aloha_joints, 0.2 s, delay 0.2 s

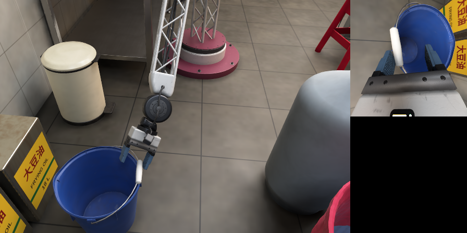R joints -37 74 33 31 -109 13 -102, 1023 701 320, 69 26 -67, 68 -53 50, 70. Camera 1280 1175 1028, -49 -54 -69, -76 64 3
[-0.642, 1.284, 0.574, 0.547, -1.908, 0.223, -1.772, 0.75]

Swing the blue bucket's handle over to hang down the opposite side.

[-0.627, 1.218, 0.713, 0.439, -2.017, 0.196, -1.683, 0.74]
